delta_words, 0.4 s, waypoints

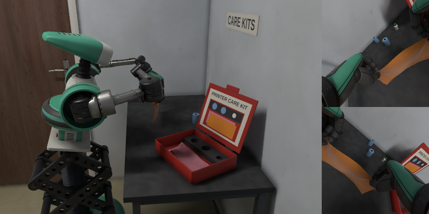R -25 549 1459, 0 100 0, 99 0 11, 0, tips 20 37 124, 20 52 121, 5 46 116, -11 42 111, -22 45 101. L -25 547 1647, 1 100 1, -100 1 6, 0, tips 19 -41 123, 21 -56 122, 4 -46 116, -10 -41 110, -22 -45 101. Base. Camera 716, 0 37 93, 100 0 0

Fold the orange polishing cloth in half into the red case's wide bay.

R right 16 up 44 near 68 ccw 3t501513496i500490495m500497498r500500500l500500500 L right 7 up 47 near 70 ccw 3t501490497i500510495m501503498r500499501l500499500 B500500500
